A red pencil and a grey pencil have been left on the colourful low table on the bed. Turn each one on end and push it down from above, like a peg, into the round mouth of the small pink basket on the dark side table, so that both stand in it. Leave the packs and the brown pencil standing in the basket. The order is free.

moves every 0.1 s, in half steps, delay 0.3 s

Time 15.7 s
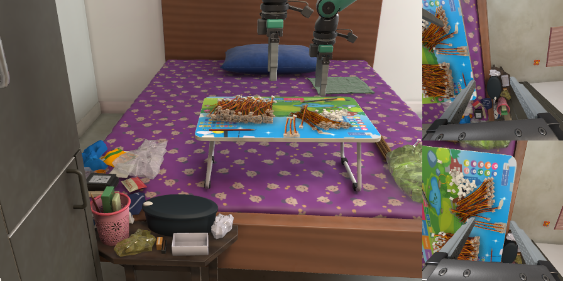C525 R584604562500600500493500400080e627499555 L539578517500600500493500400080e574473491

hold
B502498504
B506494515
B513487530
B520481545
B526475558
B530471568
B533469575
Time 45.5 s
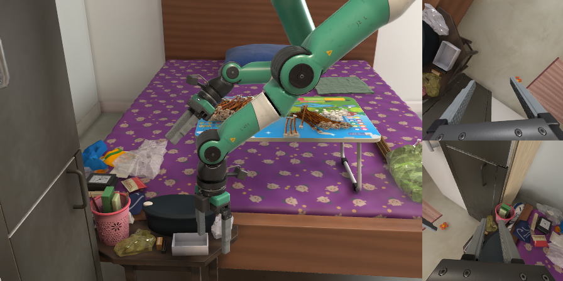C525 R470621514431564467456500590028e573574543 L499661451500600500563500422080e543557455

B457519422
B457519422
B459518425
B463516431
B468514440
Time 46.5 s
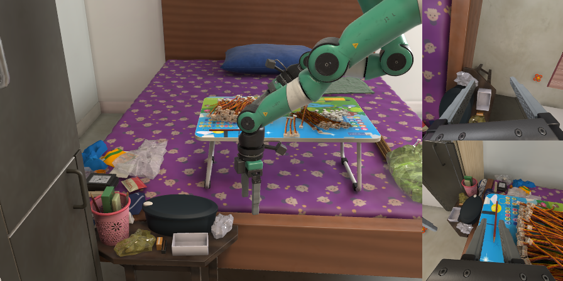C525 R527621561424564501501500600028e631574540 L525661491500600500521500402080e565557476

hold
hold
hold
hold
R496516500500500500496
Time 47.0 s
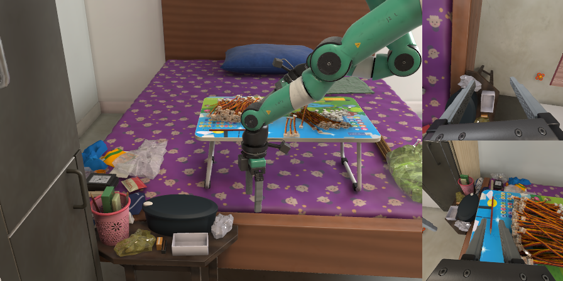C525 R531621563424564504504500600028e635574539 L526661494500600500518500402080e567557476

R492532500
R488552497500498500500
R486560497
R488558497
R488550497
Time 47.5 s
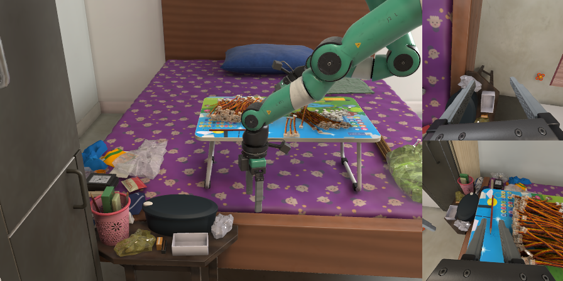C525 R530624563424564503504500600028e634574539 L527661494500600500518500402080e567557476

R492538500
R494526500
R498516500
hold
hold
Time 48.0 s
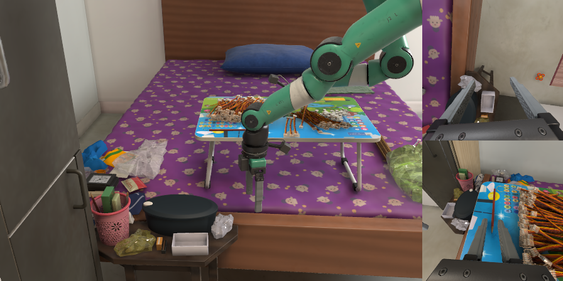C525 R528634562424564503504500600024e631576542 L527661494500600500518500402080e567557476

hold
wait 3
R504508498500500498476
R504506498
R504502498
R504492498
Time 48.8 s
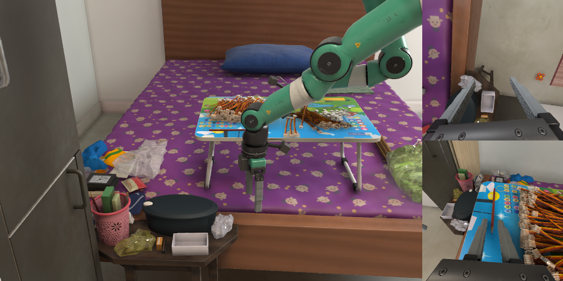C525 R527635562423564503504500600024e630576542 L527661494500600500518500402080e567557476

R502476500
R502450500
R500432502
R500428500
R500436500
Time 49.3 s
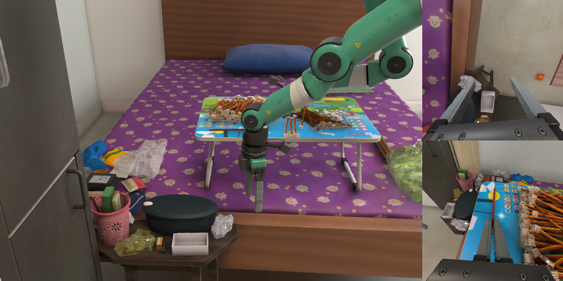C525 R528634562423564503504500600006e631576542 L527661494500600500518500402080e567557476

R500456500
hold
hold
hold
hold
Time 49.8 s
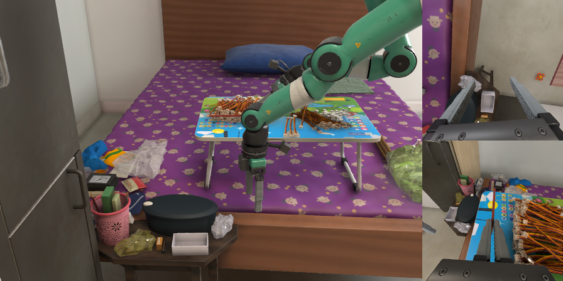C525 R528622562424564503504500600006e633575542 L527661494500600500518500402080e567557476

hold
R498500500
R496500498
hold
hold
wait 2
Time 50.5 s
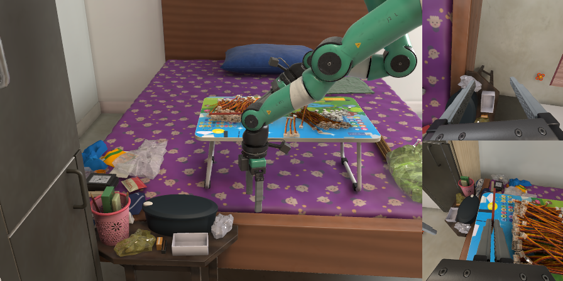C525 R527620562423564503504500600006e633575542 L527661494500600500518500402080e567557476

B502498502
B507493508
B514486516
B522478525
B529470533
B536464541
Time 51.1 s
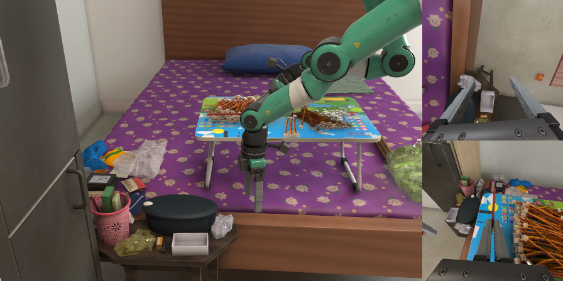C525 R525621562423564502503500600006e631575543 L525661493500600500520500402080e566557477

B541459547
B546455552
B549452556
B552450558
B553449559
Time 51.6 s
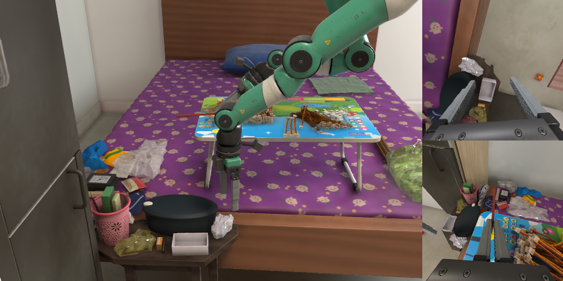C525 R498621563424564492489500599006e608575557 L507661495500600500533500405080e551557483

B552450558
B550452556
B546455553
B542459548
B536464542
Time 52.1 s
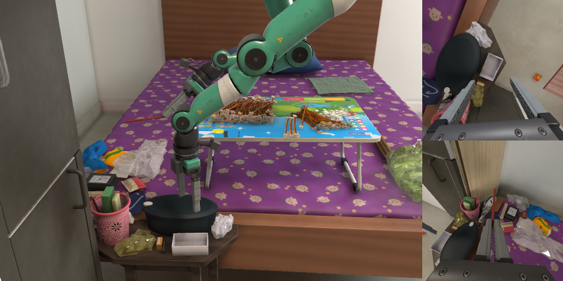C525 R456620558427564477469500595006e566575574 L479661493500600500551500414080e526557490

B530470534
B523477527
B516484518
B508492509
hold
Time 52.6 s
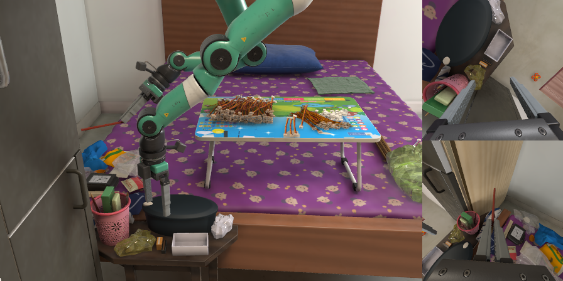C525 R427620548431564466455500589006e531575581 L459661488500600500563500423080e504557492

hold
hold
hold
hold
hold
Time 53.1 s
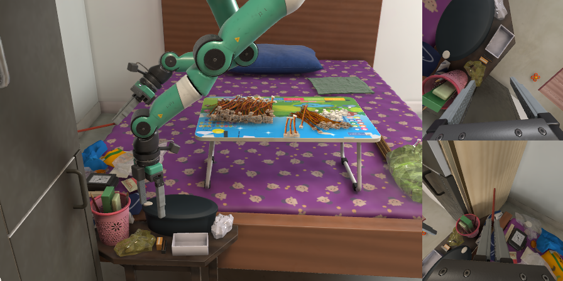C525 R423621546432564464453500588006e524575582 L457661486500600500565500424080e500557492

R504502498512488505500
R508504496525476512500
R514506495543458519500
R520508493555446523500
R522510493562438528500
R524510493564434528500
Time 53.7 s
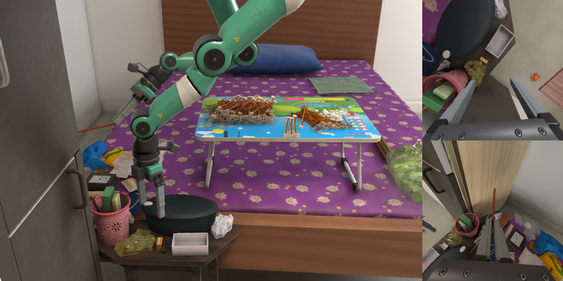C525 R423621546433565464449495586006e524575582 L457661487500600500565500424080e500557492

R524512493564432530500
R524510493564430530500
R522512493564430530500
R522512495564430528500
R522512495564428528500
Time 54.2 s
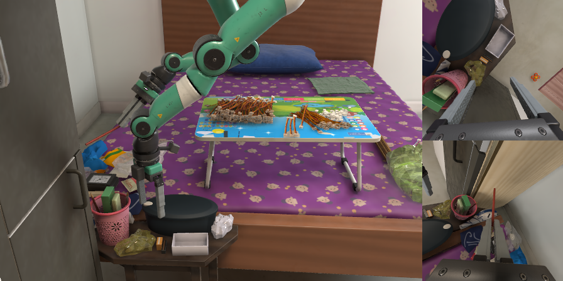C525 R428622545435567464426455549006e525574585 L457661487500600500565500424080e500557492

R522510495562428530500
R522510495562428530500
R520512495562428530500
R518514495562426530500
R516514495560426530500
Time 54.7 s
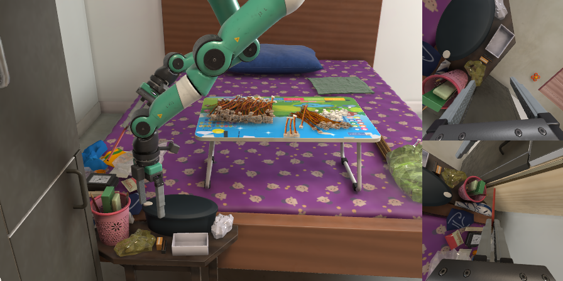C525 R432625543439571464429431485006e526573588 L457661487500600500565500424080e500557492

R512516493558426530500
R509516489558426532500
R501518482558426532500
R491518475556426533500
R478520465554426537500
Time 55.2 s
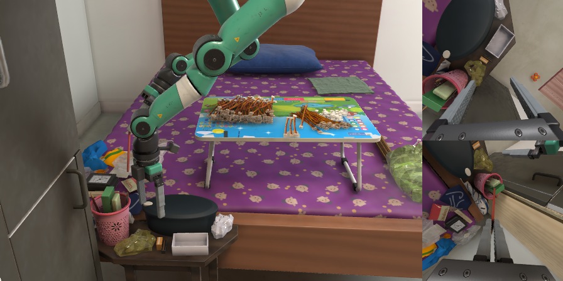C525 R436627542442573465466439429006e525573592 L457661486500600500565500424080e500557492

R465518454550426539500
R463516454542436535500
R468512460532450528500
R479508475519470517500
R491504487
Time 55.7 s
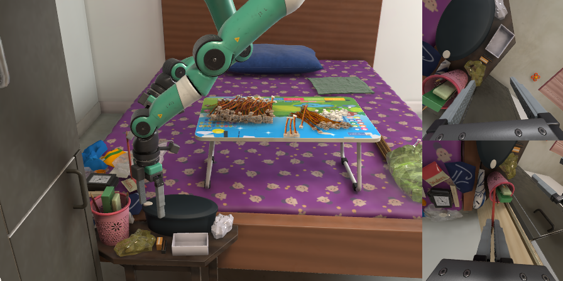C525 R433631537442573464521470407006e519575593 L457661487500600500565500424080e500557492

hold
R500500498
hold
hold
hold
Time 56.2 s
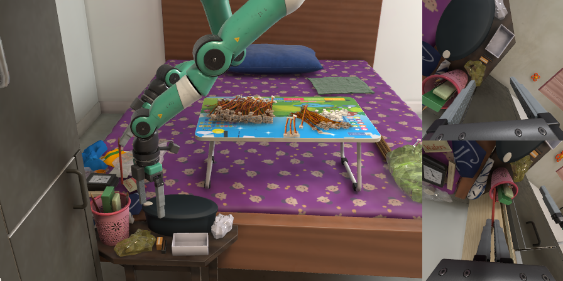C525 R429633532442571461544488411006e514578591 L457661487500600500565500424080e500557492

hold
hold
R502500502
hold
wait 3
R487500491502494502500
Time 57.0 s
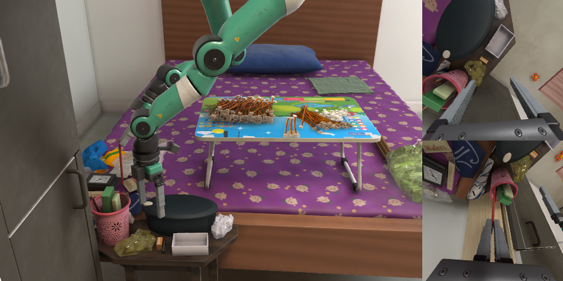C525 R430633532442571461544488411006e514577591 L457661487500600500565500424080e500557492

R475502484502488502500
R460512474502480502500
R456526469502476500500
R466546474500480500500
R479562481500488500500
R493574490
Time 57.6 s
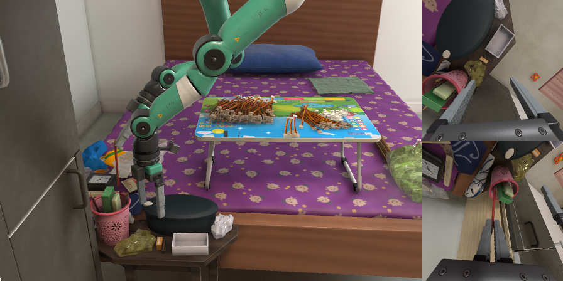C525 R426634529444571458550489414006e512579588 L457661487500600500565500424080e500557492

R498580492
R500582492
R500582492
R500582492
R500578492
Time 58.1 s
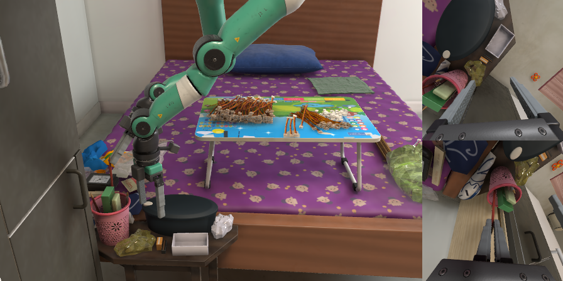C525 R422647526447571454556489418006e505581582 L457661487500600500565500424080e500557492

R500570494
R500560494
R502546498
R500532498
hold
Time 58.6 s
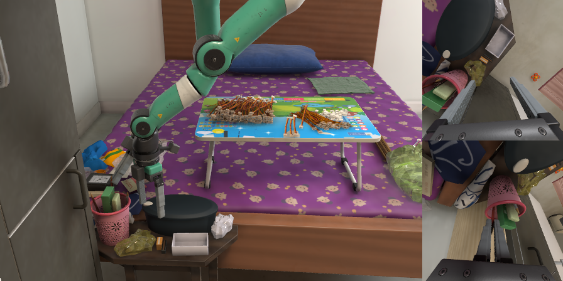C525 R422663524447571454556489418006e498582578 L457661486500600500565500424080e500557492

R500508500
hold
hold
hold
R500500502500500500513
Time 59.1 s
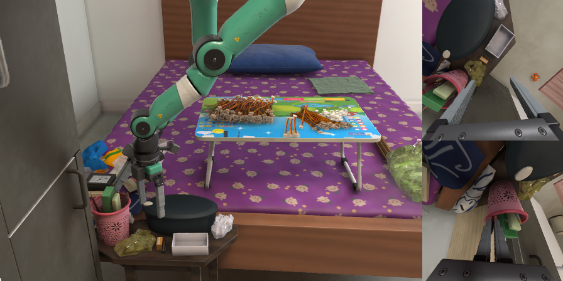C525 R422668524447571454556489418006e494583576 L457661487500600500565500424080e500557492

R500498502
R500490504
R500478504
R502460506
R507448510
R519438519
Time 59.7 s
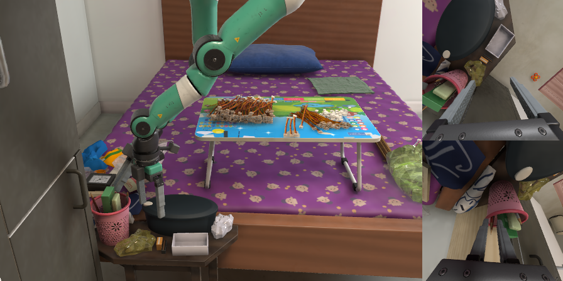C525 R422667524447571454556489418019e494583576 L457661486500600500565500424080e500557492

R534436528500500500522
R550440537
R558448540
R554460537
R542472529
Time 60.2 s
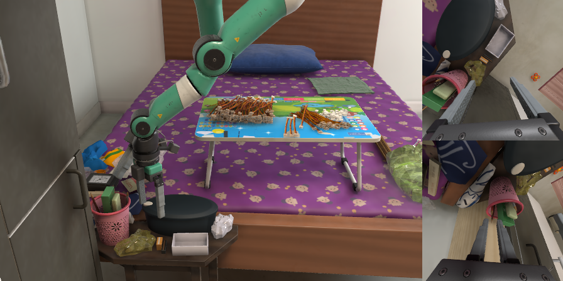C525 R425656527447571454556489418019e503582581 L457661486500600500565500424080e500557492

R527484518
hold
hold
hold
hold
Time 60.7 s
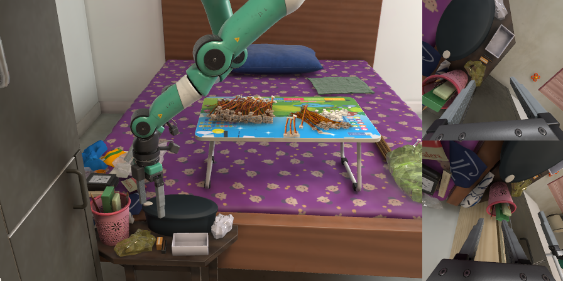C525 R434649533447571454556489418041e515578586 L457661487500600500565500424080e500557492

hold
hold
hold
hold
hold
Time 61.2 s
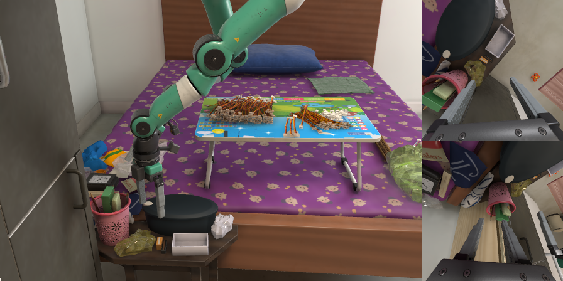C525 R434649534447571454556489418041e516578587 L457661487500600500565500424080e500557492

hold
hold
hold
hold
hold
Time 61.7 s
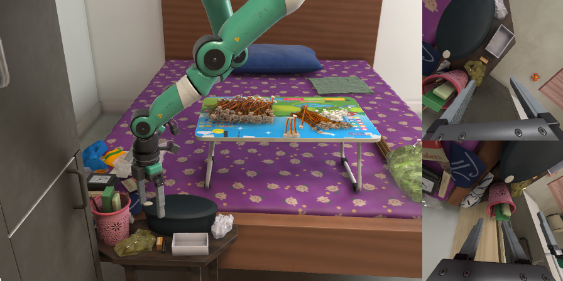C525 R434649534447571454556489418041e516578587 L457661487500600500565500424080e500557492

done
